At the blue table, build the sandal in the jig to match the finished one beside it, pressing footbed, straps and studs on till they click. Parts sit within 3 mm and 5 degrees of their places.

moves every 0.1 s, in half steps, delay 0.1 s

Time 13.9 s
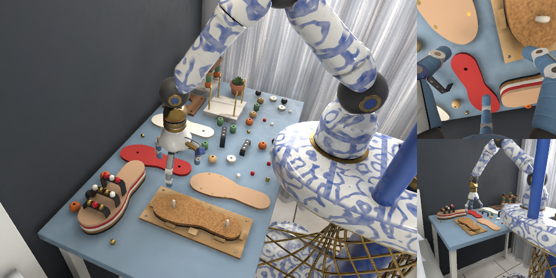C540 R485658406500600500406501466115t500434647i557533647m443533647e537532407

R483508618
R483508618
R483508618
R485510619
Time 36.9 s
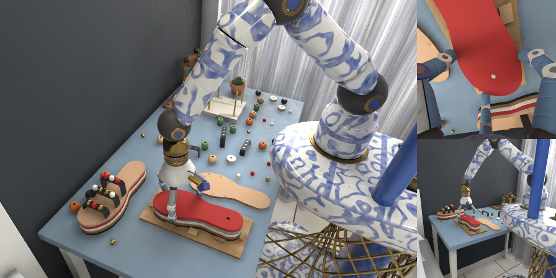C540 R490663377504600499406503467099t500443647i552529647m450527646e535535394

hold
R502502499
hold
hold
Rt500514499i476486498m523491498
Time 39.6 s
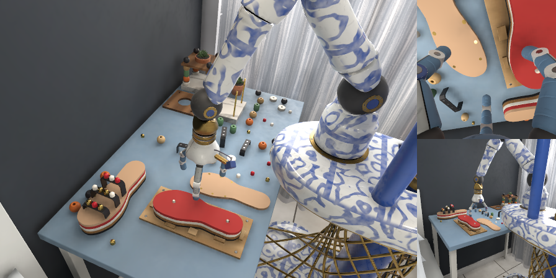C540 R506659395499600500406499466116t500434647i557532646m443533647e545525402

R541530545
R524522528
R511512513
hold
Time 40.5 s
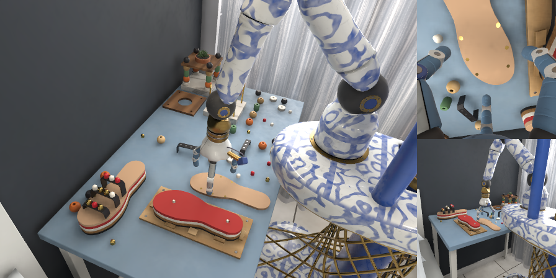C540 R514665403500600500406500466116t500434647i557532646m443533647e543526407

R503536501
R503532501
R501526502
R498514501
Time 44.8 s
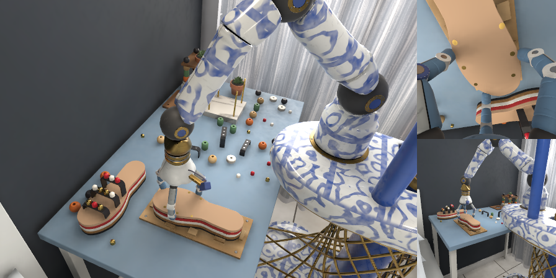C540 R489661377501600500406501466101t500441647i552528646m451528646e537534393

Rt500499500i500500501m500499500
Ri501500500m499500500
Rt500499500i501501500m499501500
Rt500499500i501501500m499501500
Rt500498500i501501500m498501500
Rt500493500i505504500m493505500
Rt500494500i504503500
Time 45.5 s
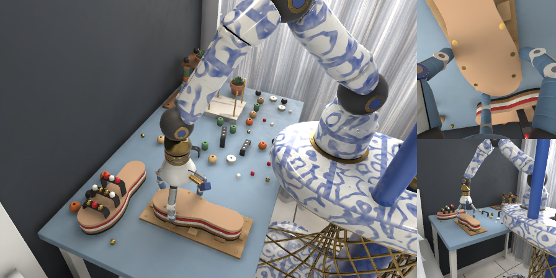C540 R489661377501600500406501466105t500438647i554530646m449529646e537534393

Rt500497500i502502500m496503500
Ri500501500
Rt500501500
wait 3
R500486500
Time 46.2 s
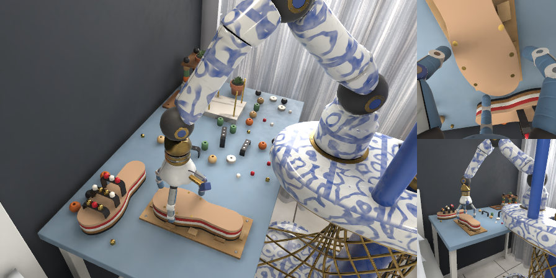C540 R490661377501600500406501466116t500434647i557533646m443533646e537534393

R500476500t500502500i497498500m503499500
R502472499t500505500i495497500m505498500
R504476499i495497500m505497500
R508484497i495497500m505497500
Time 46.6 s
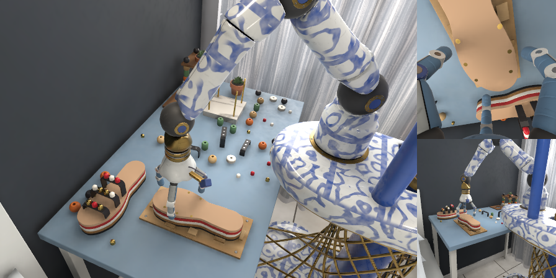C540 R490657377501600500406500466111t500436647i555531646m445532646e539532394

R511494494t500502500i495497500m505497500
R511498494t500502500i495497500m505497500
R513500494t500503499i495497500m505497500
R513502494t500504500i495497501m505497501
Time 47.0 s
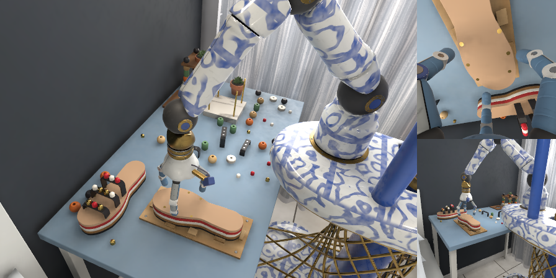C540 R491655376501600500406501466099t500440647i549528646m451528646e541530394

R513502494t500504500i495497500m505497500
R511502494t500504500i495498500m505497500
R511502494t500504500i496498500m504498500
R511502494t500504500i496498500m504498500
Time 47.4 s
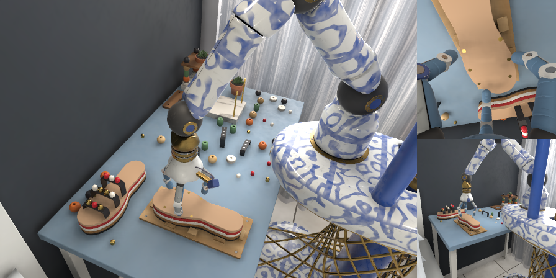C540 R494656375501600500406501466087t500445647i543525646m457525647e541529393

R513500494t500504500i496497500m504498500
R513500494t500505500i496497500m504497500
R513502494t500505500i496498500m504497500
R511502494t500505500i496498500m504497500
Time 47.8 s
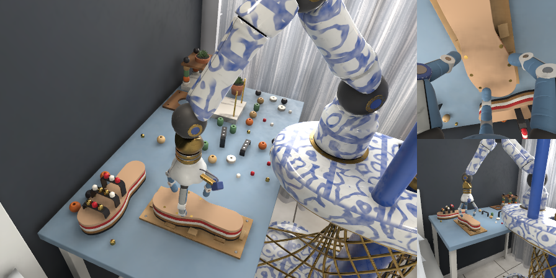C540 R496656374501600500406501466078t500449646i539523646m461523647e542528392

R511502494t500505500i496498500m505498500
R513502494t500505500i496498500m505498500
R513502494t500505500i496498500m505498500
R513500494t500505500i496498500m504497500
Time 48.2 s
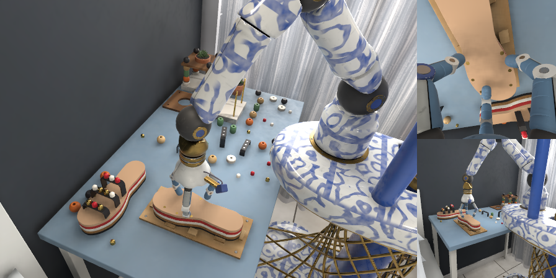C540 R499656372501600500406501466066t500456647i534520647m466520647e543528391

R513500494t500505500i496497500m504497500
R513502494t500505500i496497500m504497500
R511502494t500505500i496498500m505498500
R511502494t500505500i496498500m505498500
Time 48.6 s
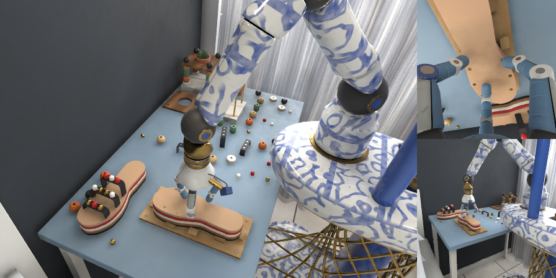C540 R501657371501600500406501466056t500461647i530517647m471517647e544527390

R511502494t500505500i496498500m505498500
Rt500505500i496498500m504497500
Rt500505500i496498500m504497500
Rt500505500i496498500m504497500
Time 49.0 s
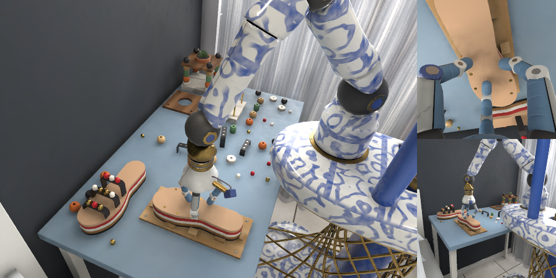C540 R503657370501600500406501466044t500468646i526515647m476514647e545527389

Rt500505500i496498500m505497500
Rt500505500i496497500m505497500
Rt500505500i496497500m505497500
Rt500505500i496497500m505497500
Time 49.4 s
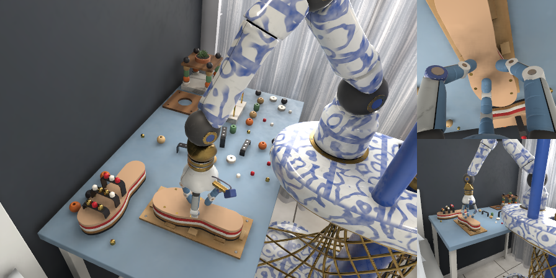C540 R503657370501600500406501466031t500475646i521512647m482510647e545527389

Rt500505500i496498500m505497500
Rt500505500i495498500m505497500
Rt500505500i495498500m505497500
Rt500505500i495497500m505497500
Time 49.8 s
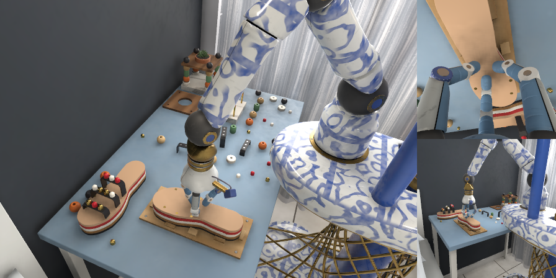C540 R503657370501600500406501466018t500481646i516509647m488507647e545527389

Rt500505500i495497500m505497500
Rt500505500i495497500m505497500
Rt500505500i495497500m505497499
Rt500505500i495497500
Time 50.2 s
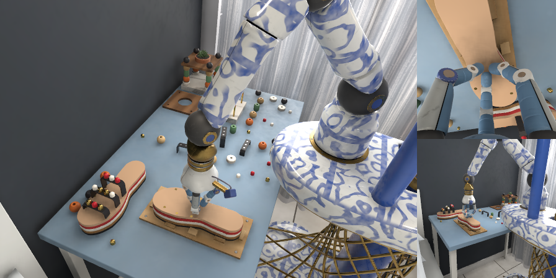C540 R503657370501600500406501466006t500487647i510506647m493504647e545527389

Rt500505500i495497499
Rt500505500i495497499
Rt500503499i495497498m505497498
Rt500505497i493496496m507496496
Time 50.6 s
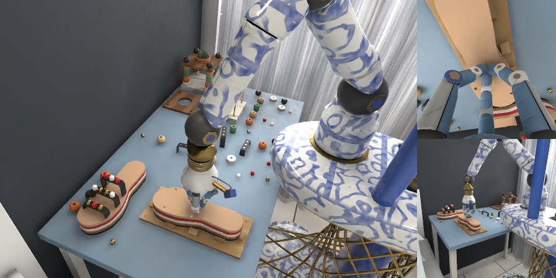C540 R503657370501600500406501466000t500492647i507504648m494503648e545527389

Rt500505497i493496496m507496496
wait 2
R502510499501500502500
R502520499
R500526500t500504498
R501528502t500512494i485492491m515492491
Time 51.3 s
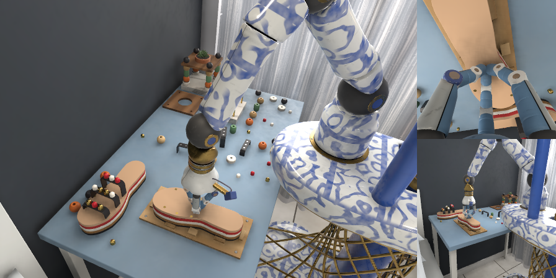C540 R503659370500600500406500466000t500492647i507503647m494503647e544528388

R501528502t500527482i467482471m533482471
R501528502t500538467i457476447m543476446
Rt500539465i456476443m544475442
Ri457476444m543475443
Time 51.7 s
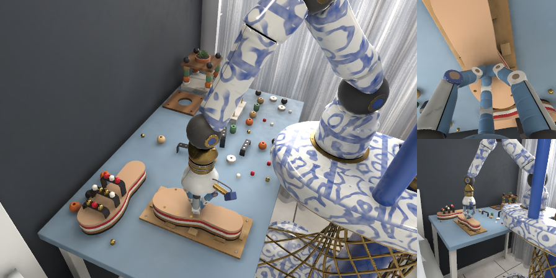C540 R503659370499600500406499466000t500494645i505502646m496502646e544528388

Rm543475444
hold
hold
R502528499
hold
R500530500i457476445
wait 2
R503516501
R503502501t500537467i457476446m543476445
R503480503t500527478i466481464m534481463
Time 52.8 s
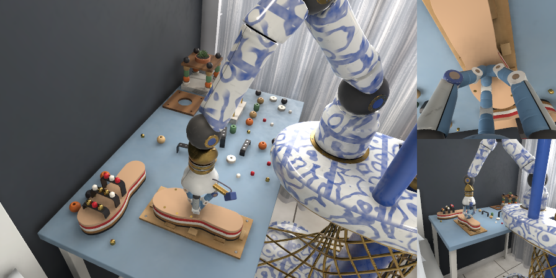C540 R503659370499600500406499466000t500494645i505502646m496502646e544528388

R505460509t500503494i491495490m509495490
R517464530498504501500t500485501i512508500m487507500
R531484555498506501500t500484502i514509501m485509501
R541502577500508500500
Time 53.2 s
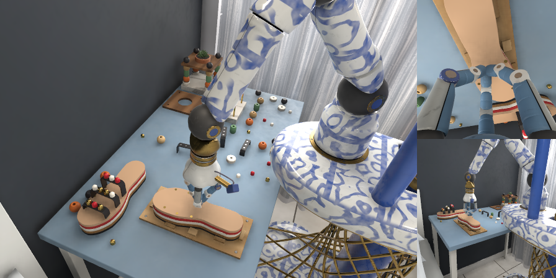C540 R505654372500600500406500467000t500490644i507503644m494503644e548524391

R547510590500510500500
R551514595502510499500
R552514596501510497500
R551512595501510497500
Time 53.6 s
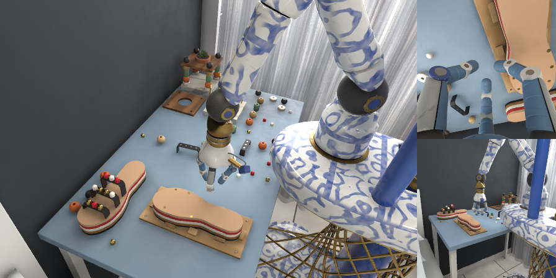C540 R514655390499600500404499473029t500477647i519511646m481511646e552520400

R553512594500510500500
R553512594500510500500
R552512596502510499500
R552514596502510499500
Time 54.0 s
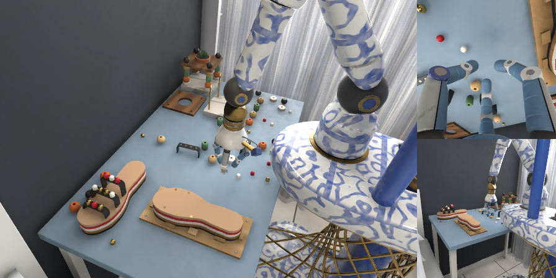C540 R525657409499600499402499480029t500477647i519511646m480511646e554518411

R553514594502510499500
R549512589501510497500
R543510578501508497500
R533508559502506499500
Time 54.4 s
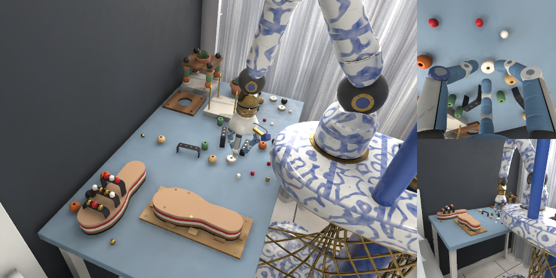C540 R534660426499600499401499486029t500477647i519511646m480511646e556518424

R521504537
R508502518500502500500
hold
hold
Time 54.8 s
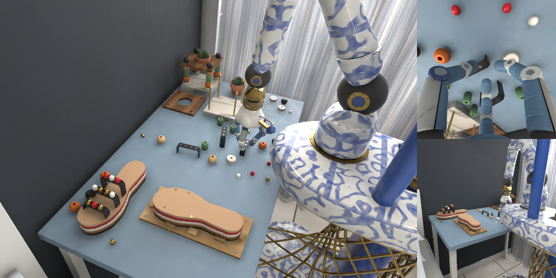C540 R541661437500600499401499490029t500477647i519511646m480511646e559519430

hold
R500512500502500499500
R499526503
R498538501
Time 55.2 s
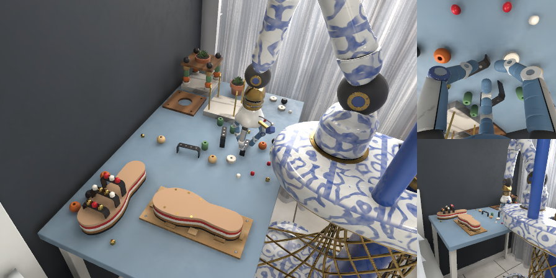C540 R541662437500600500401500490029t500477647i519511646m480511646e557520430

R498542501
R500540500
R500532500
R500518500
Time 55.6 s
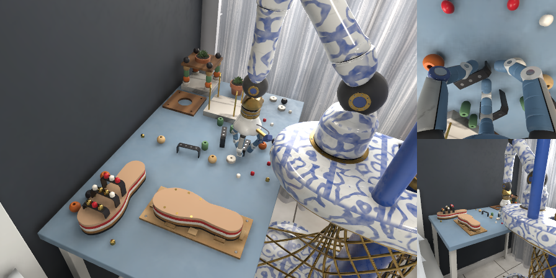C540 R540669437500600500400500490029t500477647i519511646m480511646e549526433

hold
hold
Rt500505500i496498500m504498500
hold
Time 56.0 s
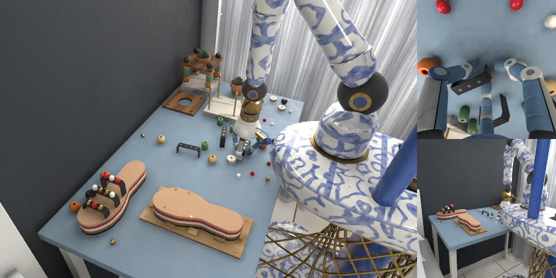C540 R540672437500600500400500490029t500477647i519511646m480511646e547528433

Rt500505500i496498500m504498500
Rt500505500i496498500m504498500
Rt500505500i496498500m504498500
Rt500505500i496498500m504498500
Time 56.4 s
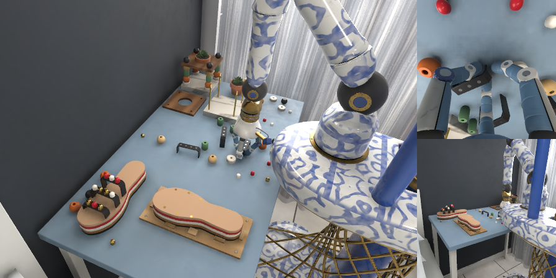C540 R540672437500600500400500490017t500484647i515508647m485509647e547528433

Rt500505500i496498500m504497500
Rt500505500i496498500m504497500
Rt500505500i496497500m504497500
Rt500505500i496497500m505497500
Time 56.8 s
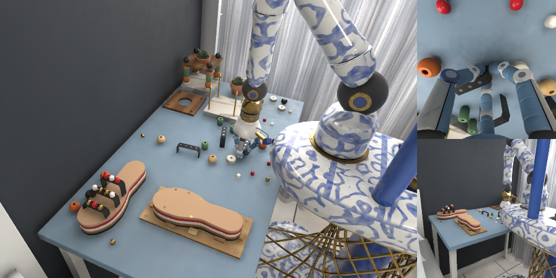C540 R540672437500600500400500490007t500489647i511506647m489506647e547528433

Rt500501499i498499499m502499499
Rt500504497i494497496m506497496
Rt500508495i490494493m510495493
Rt500509495i489493493m511494493
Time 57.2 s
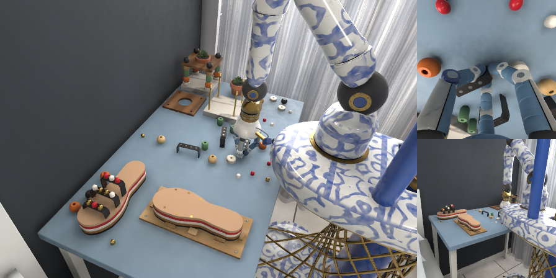C540 R540672437500600500400500490004t500491646i509506646m491505646e547528433

Rm509495495
Rm508496496
Rm508497496
hold
hold
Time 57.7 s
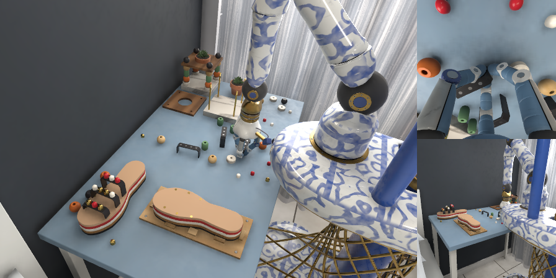C540 R540672437500600500400500490002t500492646i509506646m492504645e547528433

R500486500
R496472495
R481462475
R461462452
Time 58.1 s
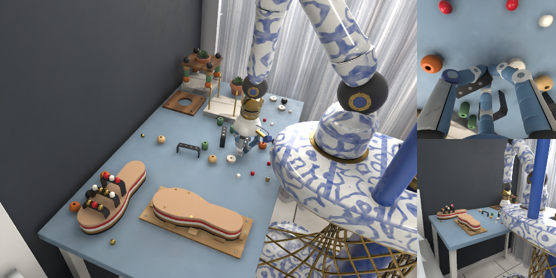C540 R540670437500600500400500490002t500492646i509506646m492504645e549526432

R441468433
R431476422i490492494
R429480416500498500500
R429480416
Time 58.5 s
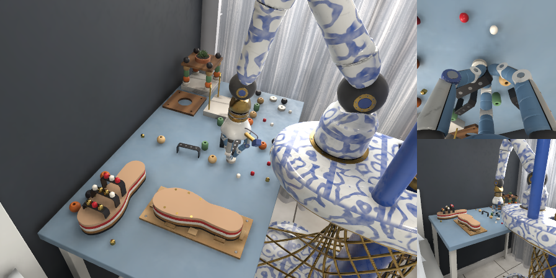C540 R527663422500600501401500490002t500492646i509506646m492504645e550522420

R429480416498498501500
R429482416
R429482416
R430482418i490491493m508498496
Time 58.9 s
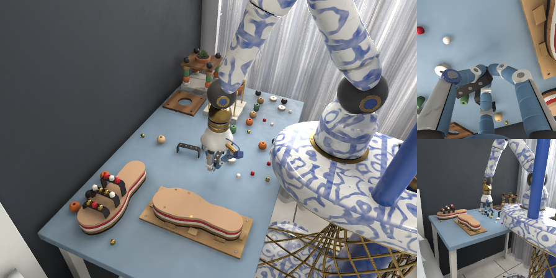C540 R513659405500600501401500489002t500492646i509506646m492504645e548522408

R428482419498498501500
R428484419e481520451
R429488416e479524450
R429490416501498502500
